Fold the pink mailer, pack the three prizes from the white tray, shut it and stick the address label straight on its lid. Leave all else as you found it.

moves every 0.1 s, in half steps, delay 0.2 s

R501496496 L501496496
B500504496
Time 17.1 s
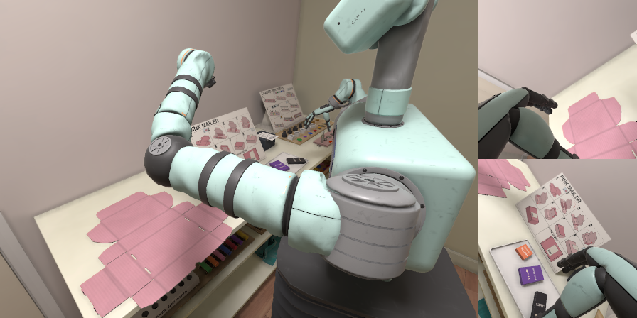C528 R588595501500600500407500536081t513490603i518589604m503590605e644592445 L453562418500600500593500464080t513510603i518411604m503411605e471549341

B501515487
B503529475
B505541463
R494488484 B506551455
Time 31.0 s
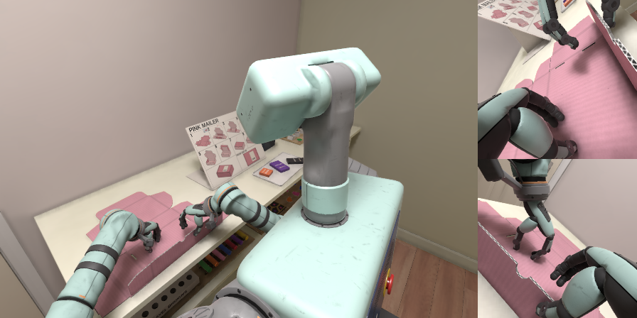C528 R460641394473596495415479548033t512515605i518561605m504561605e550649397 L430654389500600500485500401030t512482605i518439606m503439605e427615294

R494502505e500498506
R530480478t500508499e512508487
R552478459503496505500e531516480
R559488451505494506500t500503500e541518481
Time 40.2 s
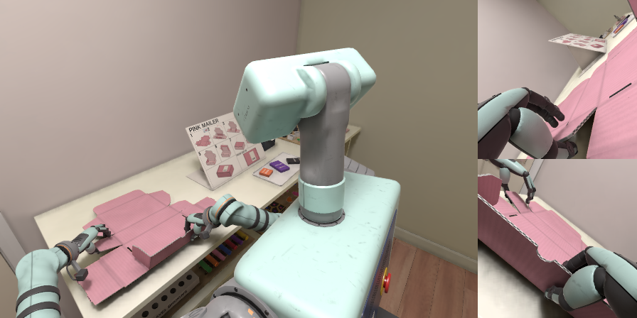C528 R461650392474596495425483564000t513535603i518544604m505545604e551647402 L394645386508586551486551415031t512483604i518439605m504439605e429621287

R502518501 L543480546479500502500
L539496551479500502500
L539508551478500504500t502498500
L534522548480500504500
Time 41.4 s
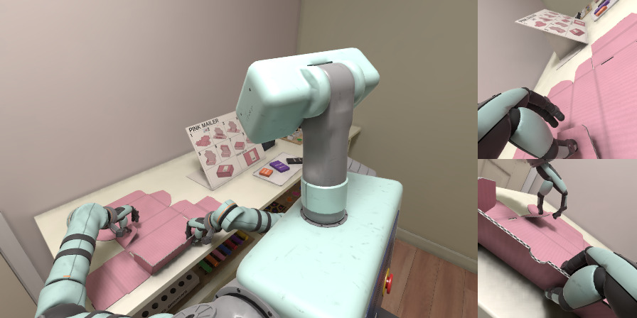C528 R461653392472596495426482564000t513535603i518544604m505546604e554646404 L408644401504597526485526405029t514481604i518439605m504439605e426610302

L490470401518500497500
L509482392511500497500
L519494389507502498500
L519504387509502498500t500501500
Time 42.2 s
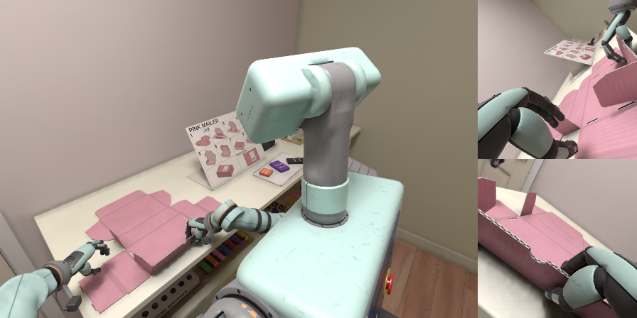C528 R461653392472596495426482564000t513535603i518544604m505546604e554646404 L407638357507587548487549414030t513482604i518439605m504439605e430616255

L504524430511500497500
L503514461
hold
hold
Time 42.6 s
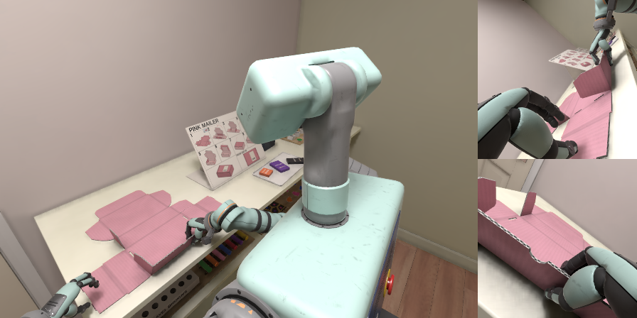C528 R461653392472596495426482564000t513535603i518544604m505546604e554646404 L408644339509582557487557419031t513482604i518439605m504439605e443622240

L499498502
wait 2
R500494500
R500472500 L499502502500502500500
R500458500 L498518506500504500500
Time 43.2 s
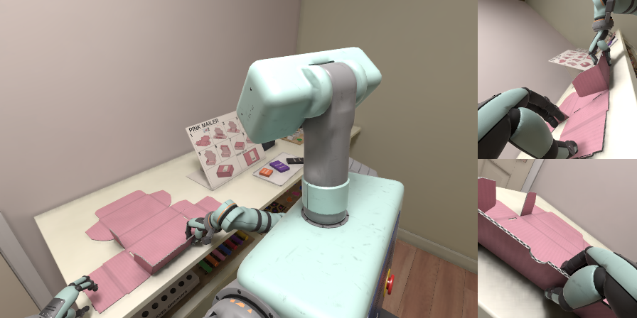C528 R461653392472596495426482564000t513535603i518544604m505546604e554646404 L408644338509582557487557419031t513482604i518439605m504439605e444623239

R504454499 L500532508500506500500
R504470499 L504528516
R504488499 L508516523
L512506529
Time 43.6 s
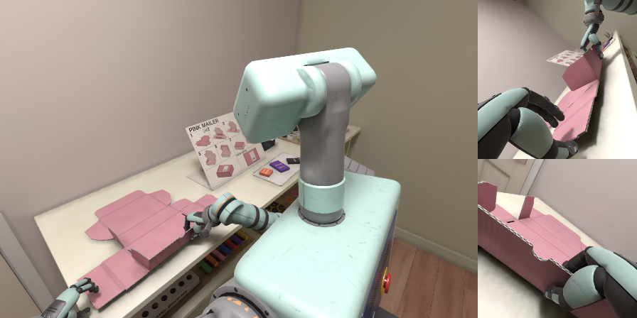C528 R461646392474596494425483564000t513535603i518544604m505545604e550647402 L407649340511582556485557420031t513482604i518439605m504439605e444625242

R502502501 L514494531
R502524501e512496516 L516470530493500502500
R502544501 L517446526486500504500
R504546501 L522432523484500504500
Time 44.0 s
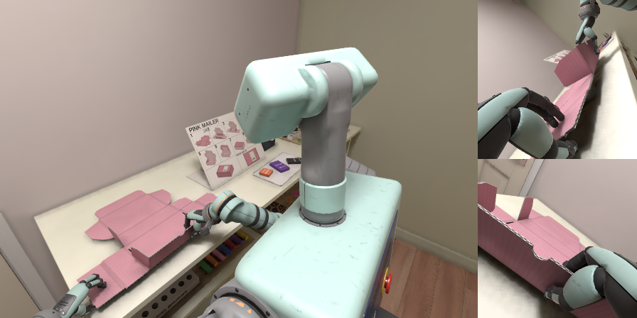C528 R461645392474596495425483564000t513535603i518544604m505545604e550647401 L409651345511582556485557420030t513482604i518439605m504439605e443627246

R504536499 L526428526484500504500t500499500
R502520499 L530432534482500503500
R502518501 L532440541482500503500
L536448548482500503500
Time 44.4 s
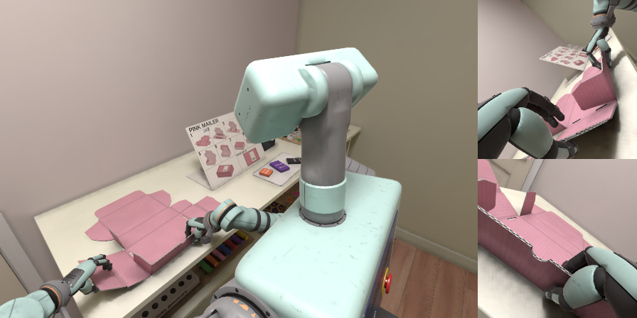C528 R461653392473596495426482564000t513535603i518544604m505546604e554646404 L413638351509588547483548414031t513483604i518439605m504439605e434616246

L541454552483500501500t500498500
L544462557483500501500
L545470559484500504500
L545480559484500504500t501497500
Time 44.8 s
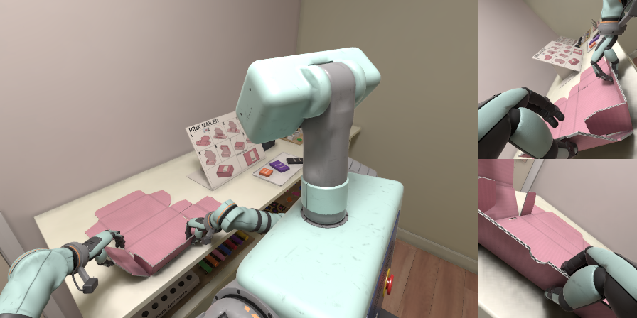C528 R461653392472596495426482564000t513535603i518544604m505546604e554646404 L420627360506594534483535408032t512484604i518439605m504439605e425604254

L538490547487500502500
L505494506500500500500
L470494460511500497500
L447500432518500495500
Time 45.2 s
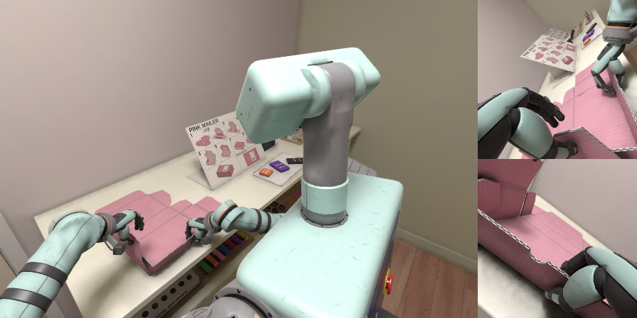C528 R461653392472596495426482564000t513535603i518544604m505546604e554646404 L428623371504597524482525405031t512483605i518439605m504439605e420600268

L446502428520500496500
L474488453513500498500
L506472481507500498500t501500500
L513478498t500501500
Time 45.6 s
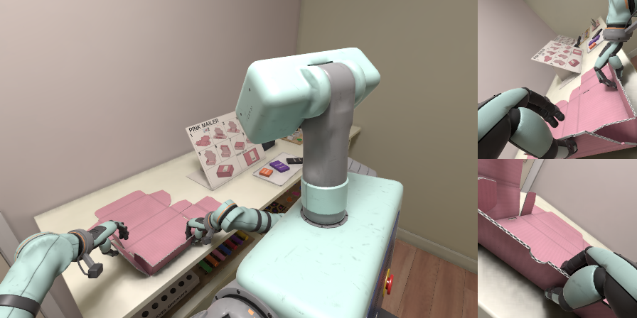C528 R461653392472596495426482564000t513535603i518544604m505546604e554646404 L420623360507594535483535408029t513481605i518439605m504439605e424601253

hold
hold
hold
Rt502518492i499488495m499495498
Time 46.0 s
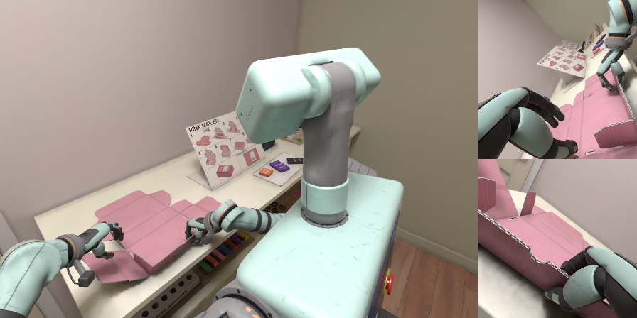C528 R461653392472596495426482564000t513535603i518544604m505546604e554646404 L421619357507592538483538409030t513482605i518439605m504439605e425600250

Rt501500500i500499500m500499500
Rt500499500i500501500m500501500
Rt500499500i500502500m501502500
R502510501t500498500i499501499m500502500
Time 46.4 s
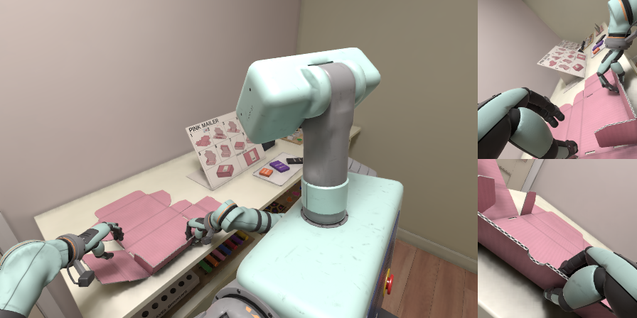C528 R461653392473596495426482564000t514533604i519545605m505547604e554647404 L421620357508592538483538409030t513482605i518439605m504439605e425600250

Rt500498500i499501500m500503501
Rt499489500i500509500m500511502
Rt499482501i500515500m500517503
Rt499480501i500514500m498521503
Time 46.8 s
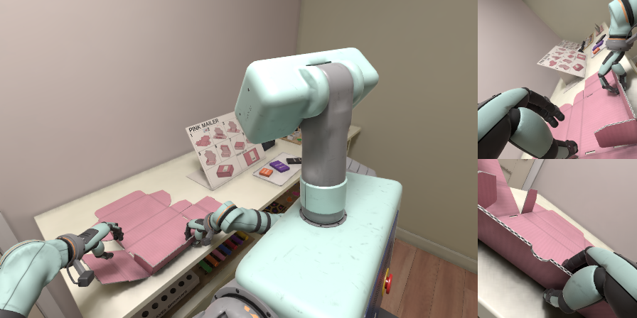C528 R461654392473596495425483564003t513532603i518548605m505548602e554647404 L421619357508592538483538409030t513482605i518439605m504439605e425599250

Rt499479501i500506500m497519502
Rt498480501m497514501
Rt498480502m498507501
R506494495t498480502m499502501
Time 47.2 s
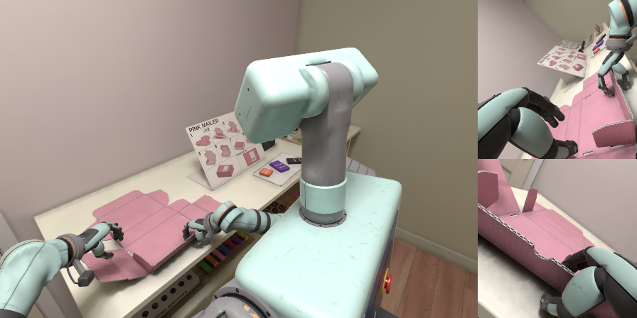C528 R461654392473596495425483564028t514524602i518562605m503568605e554647404 L421620357508592537483538409030t513482605i518439605m504439605e425599250

R509476490t498479502m501492500
R512458487t498484501m501489500
R517442486t500503501m501490500e479504481
R524434488502496501500t500512501e479500485 L519502506496490499500
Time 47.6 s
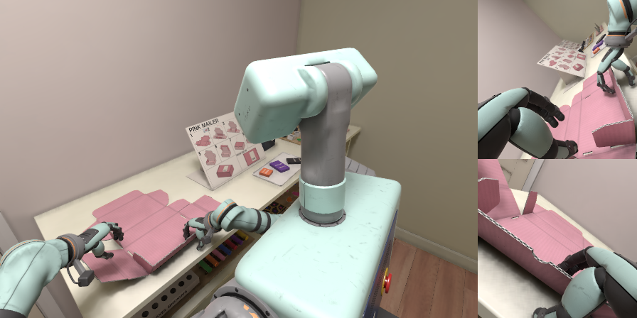C528 R462651391474596494425484564047t512505604i518561605m503568605e554647403 L421620357508592537483538409030t513482605i518439605m504439605e425599250

R533428495506488502500t501513501e487498496 L547512516490470493500
R536440513509474505500 L570518525485454487500
R533468535511460505500t500504500 L579522530486446485500
R533488550513452506500 L576522533486442485500
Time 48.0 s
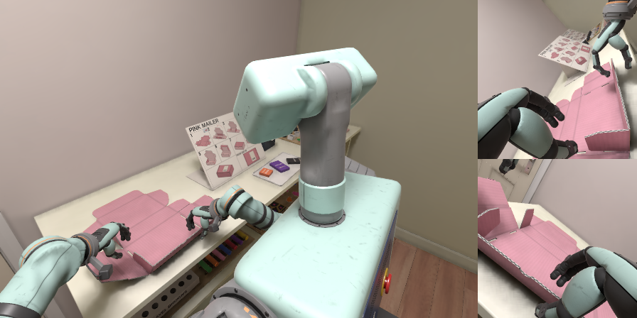C528 R467637389473596495421481558034t512515605i518561605m503561605e550648400 L427622359506594533498533406030t513482605i518439605m504439605e424598250

R532494553515448506500 L571522534488440486500e500564592
R530494553514448508500 L566526530492440485500
R531494551514448508500 L557532525498440487500
R531494549514450508500 L549534523501440490500
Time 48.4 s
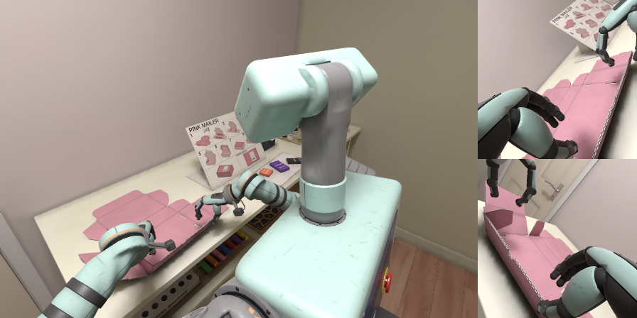C528 R474634400470595495407472524031t512517605i518561605m503561605e565639418 L443628366504597526542522412030t513482605i518439605m504439605e423607265

R529494548515452506500 L546534522500442492500
R520494537511464505500 L535526517500456494500
R509496517505482504500 L517512507
hold
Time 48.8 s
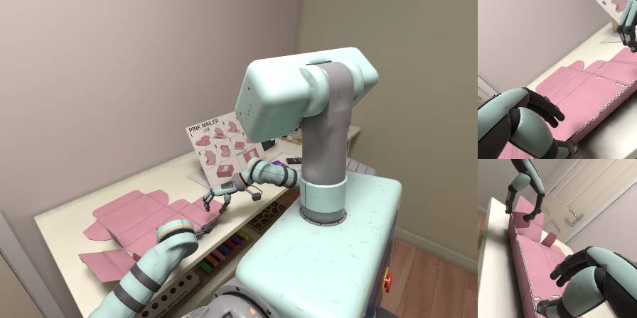C528 R480633410467594494407467486031t512517605i518561605m503561605e583625430 L454635372500596527576517437030t513482605i518439605m504439605e430622285

R499496496500500500500
hold
R501498496
L501498498
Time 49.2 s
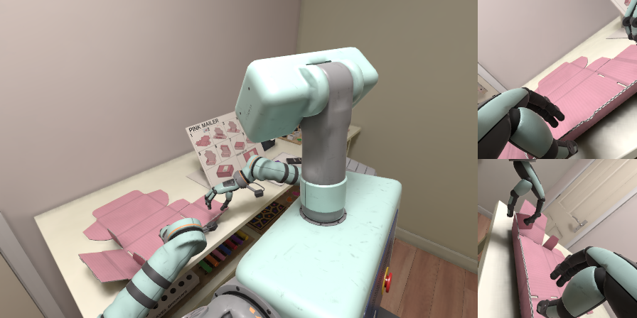C528 R481633412466594493408466482031t512517605i518561605m503561605e585622431 L454636372499596527579517441030t513482605i518439605m504439605e434626289

R501498498 L502498494
hold
hold
hold
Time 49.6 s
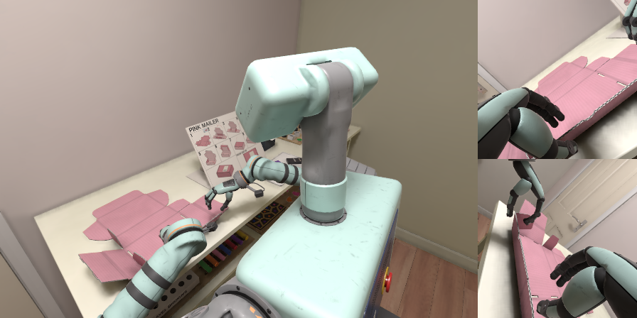C528 R481633412466594493408466482031t512517605i518561605m503561605e585622431 L455636372499596527579517441030t513482605i518439605m504439605e434626289

R529508502500494500500e528500492 L493514504500498500500t500497500i500503500m500502500
R555520506500488500500 L485532510t500494500i500505500m500504500
R562538508500488500500 L486538512i500505500m500504500
R556556508502488501500 L486538512t500495500i500505500m500504500
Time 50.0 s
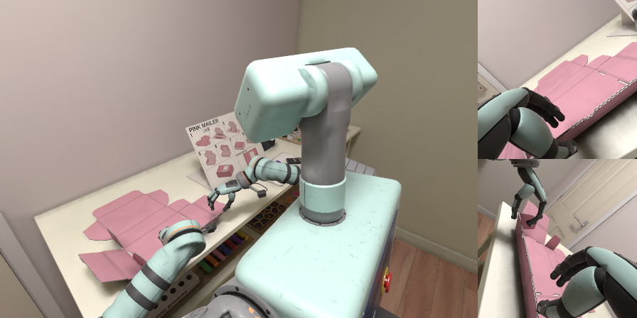C528 R485635412467594492408466479031t512517605i518561605m503561605e588622430 L453639373499596526579517441028t513481605i518441605m504440605e434626289

R534562504 L484538512502498501500t500496500i500505500m500504500
R513554500 L485536510t500496500i500505500m500504500e495496494
R502532499 L488524507t500495500i500505500m500504500
L493510502t500495500i500505500m500504500
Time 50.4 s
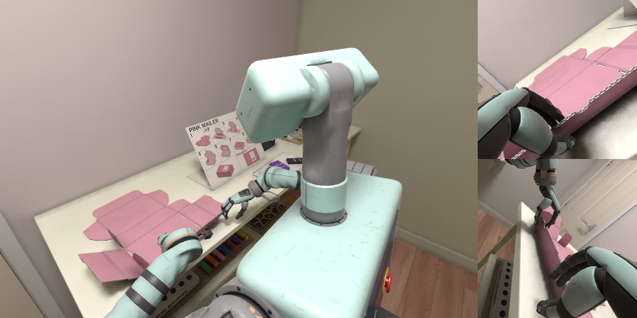C528 R494647414467594490410465473031t512517605i518561605m503561605e601622425 L450648376499596527580517442016t513475605i518447605m504445605e434627286

L498504499t500495500i500506500m500504500
R501496496 L498506499t500495500i500506500m500504500
L498510499t500495500i500501500m500505500
L501516498t500500499m500502500
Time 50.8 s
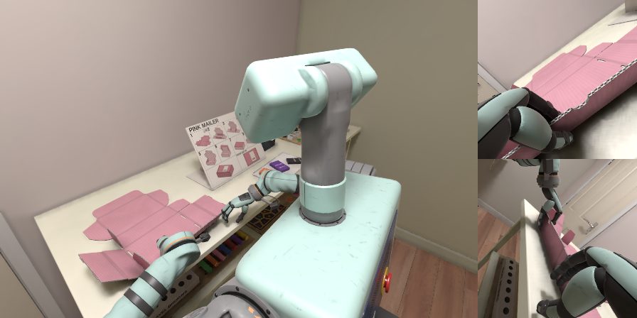C528 R494650414467594490410466473031t512517605i518561605m503561605e601623423 L448651377499596527580517442005t513469605i518453606m504450605e433626286

Lt501486494i499512495m500503498
L503510497t503474486i498523489m500510495
L503506497t505467479i497529483m501514492
Lt505469480i497528484
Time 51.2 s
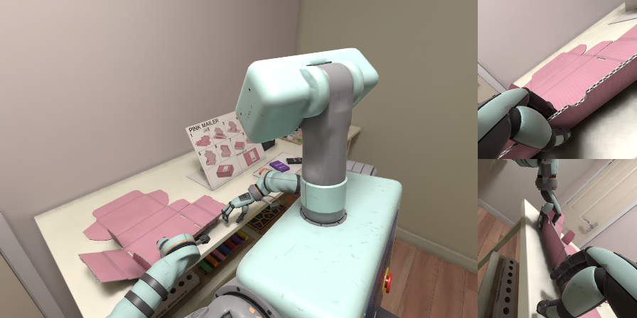C528 R494650414467594490410466473031t512517605i518561605m503561605e601623423 L448653377498596527580518442000t513464603i518453606m504451605e433627286

Lm500512494
Lt505468480
hold
hold
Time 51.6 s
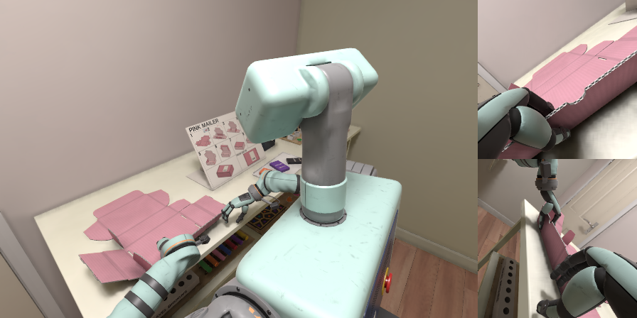C528 R494650414467594490410466473031t512517605i518561605m503561605e601624423 L448653377498596528580518443000t513464603i518455605m507453604e433627285

R490510499 L503512497
R480520503500498500500 L503518497
R470506516 L503520497
R461484532e458500521
R450474533e449500524
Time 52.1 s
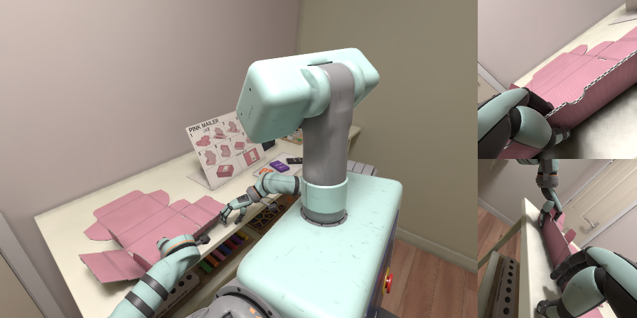C528 R492652414467594490410465472031t512517605i518561605m503561605e599625423 L448653377498596528580519443000t513464603i518455605m506453604e434627285

R446472521e442498527
R441474508500492500500m500501500e434498526
R438476496500480500500
R441482482500472500500
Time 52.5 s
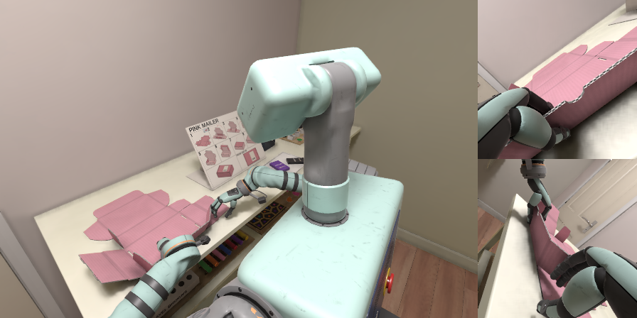C528 R482648420467594490410466472031t512517605i518561605m503560605e588625428 L448653377498596528580519443000t513464603i518455606m506453604e434627285

R445488469500468500500
R455496455500464500500
R468504447500462500500
R486510444500464500500 L503518497
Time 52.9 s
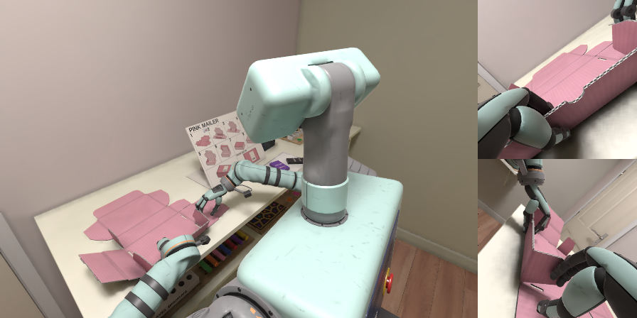C528 R470645417470594483418466455031t512517605i518560605m503561605e572624432 L448653377498596528580519443000t513464603i518455606m506453604e434627285

R499512454500470500500i500501501
R504498501500502500500
R512484552500536500500
R540486570500552500500i499501500e579496501 L503518497
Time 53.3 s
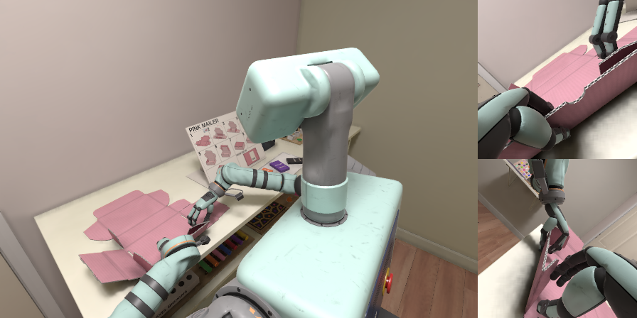C528 R466647405475594476432466435031t512517605i518560605m503561605e562625432 L448653377498596528580519443000t513464603i518455606m506453604e434627285

R558496572499556502500e597500491
R521498575498546506500i500500499e553506489
R466494580497534512500i500499500
R427492583497526516500
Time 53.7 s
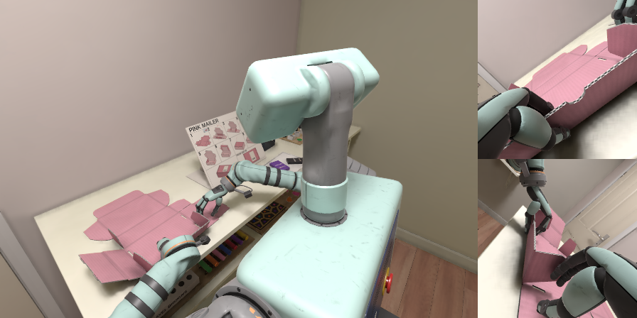C528 R473646419468594485415465461032t512517605i517562606m503561605e577624432 L448653377498596528580519443000t513464603i518455606m506453604e434627285

R413490583497522518500
R410494580496518520500
R408500577498514520500
R418508565499510518500
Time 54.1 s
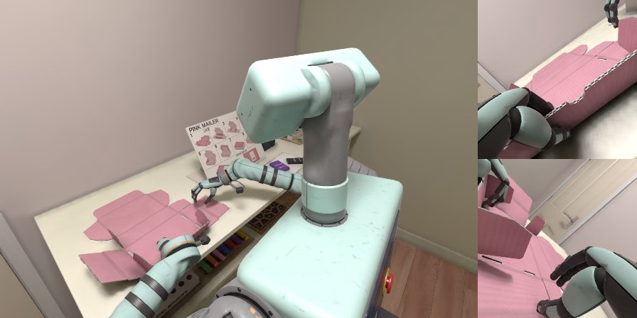C528 R461644437456589490413455481031t512517605i517561606m503561605e569627430 L448653377498596528580519443000t513464603i518455606m506453604e434627285

R436512548500504515500
R464508523
R486500504
hold
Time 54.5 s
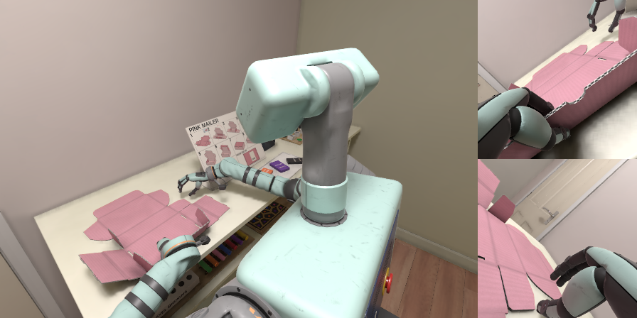C528 R444646452444583491418444488031t512517605i517561606m503561605e551628428 L448653377498596528580519443000t513464603i518455606m506453604e434627285

hold
hold
hold
hold
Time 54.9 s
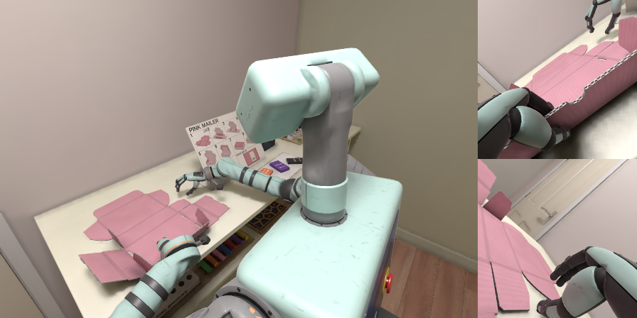C528 R442646453444582492419443488031t512517605i517561606m503561605e549628427 L448653377498596528580519443000t513464603i518455606m506453604e434627285

R497498497
hold
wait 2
L503486497
R500502500 L503454497e492486514
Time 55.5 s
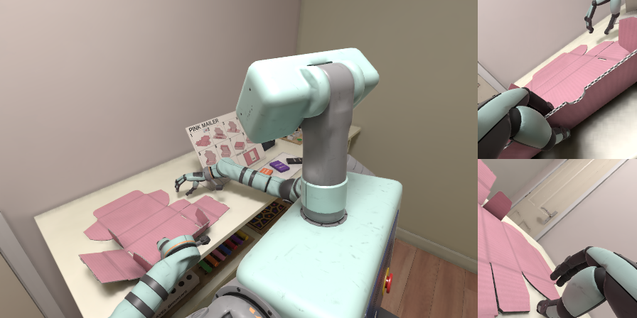C528 R442646453444582492419443488031t512517605i517561606m503561605e549628427 L448653377498596528580519443000t513464603i518455606m506453604e434627285

R501516502 L501432498t505467478i497525485m498510495e488480519
R502528501499500502500 L503432497e490482520
R497520491 L503456497
R487504481
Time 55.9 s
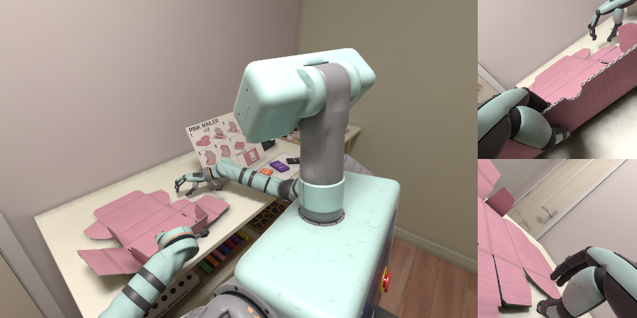C528 R441648453444582492419443488031t512517605i517561606m503561605e548628427 L448645377499596527580517442000t513464603i518455605m505453604e432625287

R483498478
R484494476501502498500 L501506498
R487476473500502492500 L502540499
R488456469502500486500 L502574499
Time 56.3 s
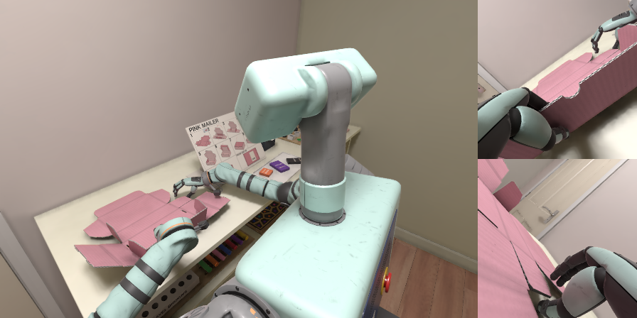C528 R439651451443582492419442488031t512518605i517561606m503561605e546630425 L448640377499596527580517442000t513464603i518455605m504453604e432624289

R486450464503500482500t501501500 L501570498e508512481
R479452458502500480500t502501500 L501548498e503504488
R473464452502500478500 L501526498e502502494
R465480448502500478500
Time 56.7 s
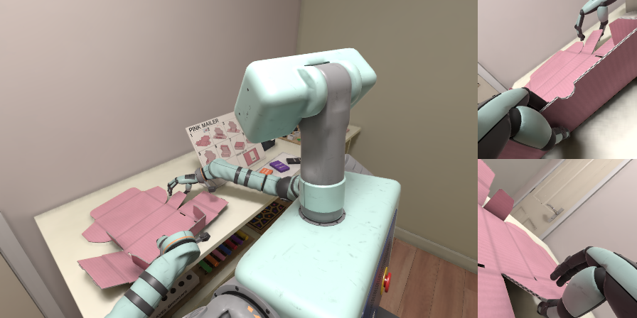C528 R436644444451587493414450488032t512517605i517561606m503561605e546625429 L448652377499596527580517442000t513464603i518455606m504454604e434627286

R460498451502500480500t502502499
R457510454502500480500 Lt505469480i497527485
R461522457502500480500
R466532461504500480500
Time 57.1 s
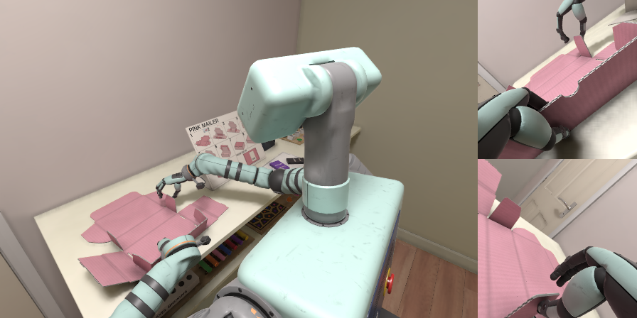C528 R430640434465594495407465487031t512518605i517561606m503561605e537618430 L448653377498596528580519443000t513463603i518454606m504453604e434627285

R472540467502500486500
R482536478
R501498502499500502500
R523460528500500508500
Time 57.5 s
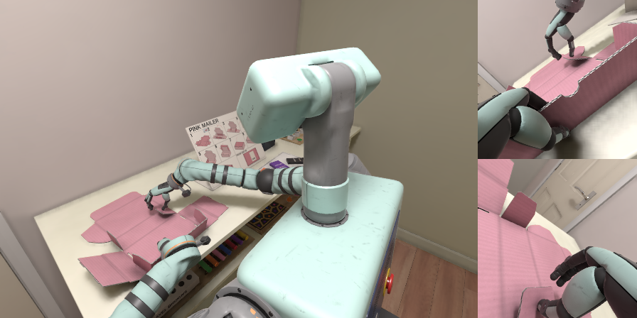C528 R423647425479598497403478487030t513518604i517561606m503561605e526616425 L448653377498596528580519442000t513463603i518454606m504453604e434627285

R543450550498500520500t500499501
R561456562496498528500
R578464553494494525500e591526525
R593472532497488518500t499500500
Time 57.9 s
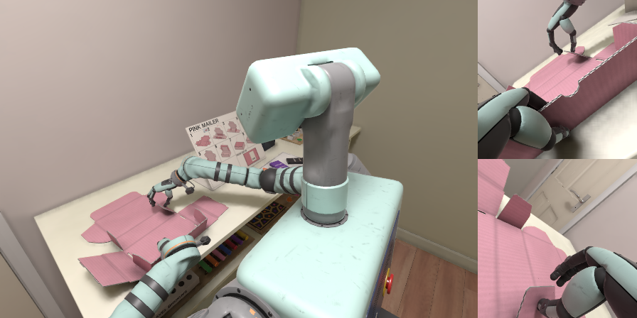C528 R427642430472596496405471487030t514518604i517561606m503561605e532617428 L448653377498596528580519442000t513463603i518454606m504453604e434627285

R606484517497478512500
R612494508496468507500
R614504509496468507500
R614512511495474509500
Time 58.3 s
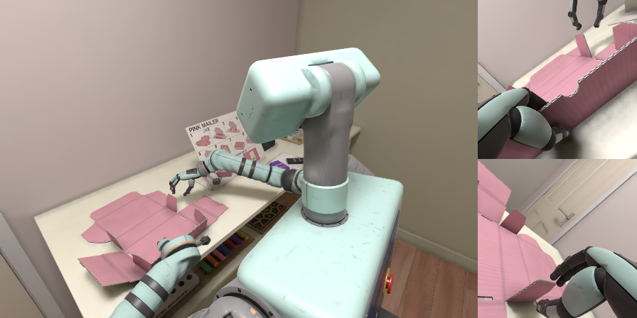C528 R446636438459591491412458479031t513518605i517561606m503561605e553621434 L448653377498596528580519442000t513463603i518454606m504453604e434627285

R611524514494484513500
R606532517494494515500
R589532516494498515500
R569526514495498511500
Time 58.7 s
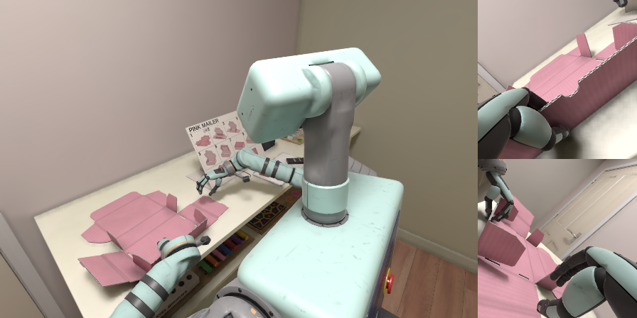C528 R471639440454587480420450465031t513518605i517561606m503561605e574624432 L448653377498596528580519442000t513463603i518454606m504453604e433627285

R537516509
hold
R500500500
hold
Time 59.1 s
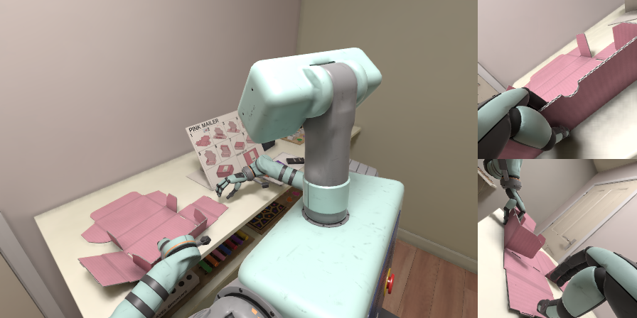C528 R486644443447582477425443467031t513518605i517561606m503561605e586628426 L448653377498596528580519443000t513463603i518454606m504453604e433627285

hold
hold
L501496498
R498500499 L501474498
R492516498500496500500 L500458500
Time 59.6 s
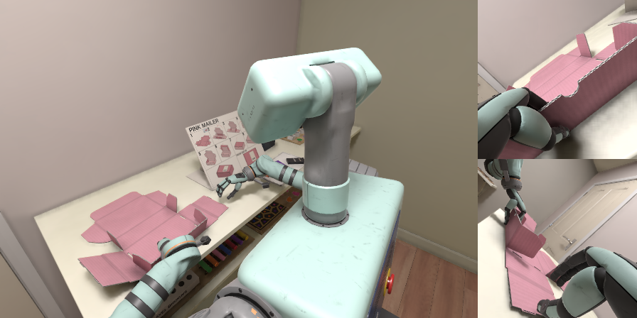C528 R486645443448582477425443466031t513518605i517561606m503561605e586628426 L448653377498596528580518442000t513463603i518454606m504453604e433627285

R490532493499494502500 L501454496e492486512
R487528488 L503470497
R482516484500498500500
R475506484
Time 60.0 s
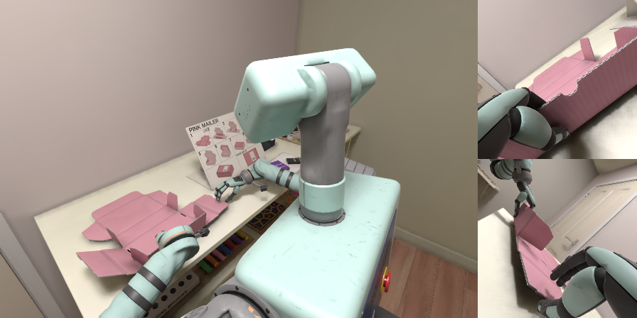C528 R484650443448582475426442465031t513518605i517561606m503561605e584630425 L448646377499596527580517442000t513463603i518454606m504453604e433626287

R472496481501500498500 L499502498
R475470478504500493500 L499522498
R480444475506500487500 L501544496
R481432471506500485500 L503546497
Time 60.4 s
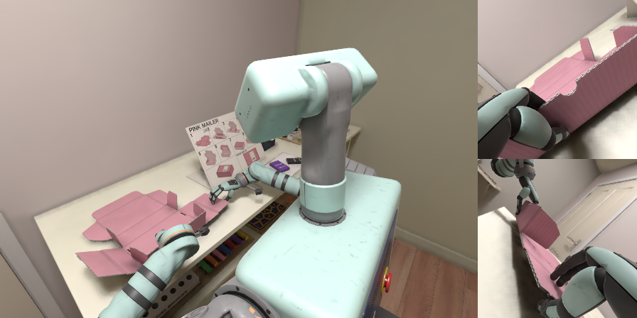C528 R478650439449582475426443464031t512517605i517561606m503561605e580632425 L448646377499596527580517442000t513463603i518454606m504453604e433625287

R480430469508500486500 L503536497
R475432463508500486500t501501500 L501522498e499498498
R471440458506500485500
R464448454507500483500e458462529
